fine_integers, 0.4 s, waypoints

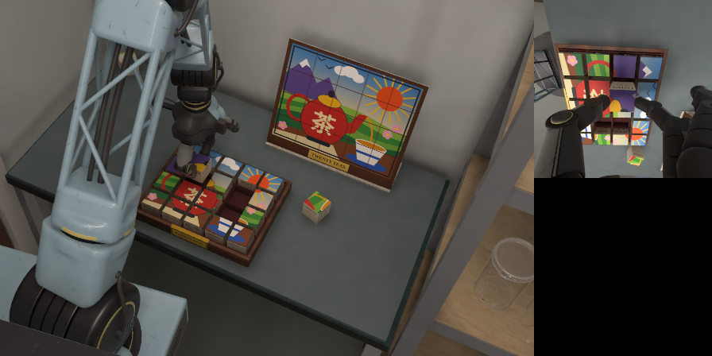R 566 3 118, 1 0 -100, 99 -16 1, 40, tips 0 -34 176, 30 113 166, 0 29 178, -30 114 166. Base. Camera -281 -322 1242, 60 12 -79, 27 -96 6
56638,312,11802,23882,20299,30,4033,0,-3419,17576,3034,11294,16558,0,2944,17776,-3035,11395,16577,0,0,0

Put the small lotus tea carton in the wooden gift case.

56760,253,9229,23868,20311,33,2591,0,-3095,17505,3034,11301,16550,0,2528,17658,-3034,11359,16602,-5,0,1
